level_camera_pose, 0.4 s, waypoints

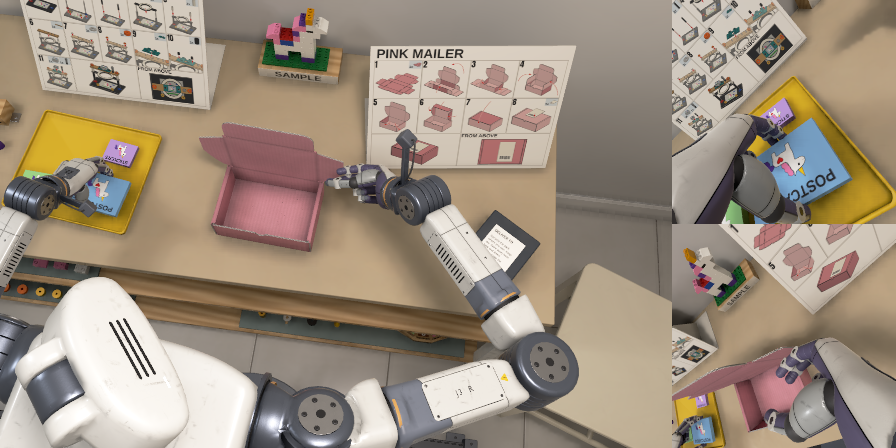R 5 1097 507, -92 37 15, 38 72 59, 40, tips 15 19 124, 23 74 125, 6 74 125, -10 40 66, -22 39 59. L -538 1295 567, 0 100 2, -29 2 -96, 82, tips 15 1 125, 23 -96 125, 7 -96 125, -10 -40 63, -21 -40 56. Base. Camera 1330, 0 94 35, 100 0 0
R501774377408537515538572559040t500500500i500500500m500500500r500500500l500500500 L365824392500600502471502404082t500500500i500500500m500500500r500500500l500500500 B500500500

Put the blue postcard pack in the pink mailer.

R500772378410530531540585535040t500499500l501500500 L370807391500600502474502404067t501480500i499510501m500510500r500500496l500500497
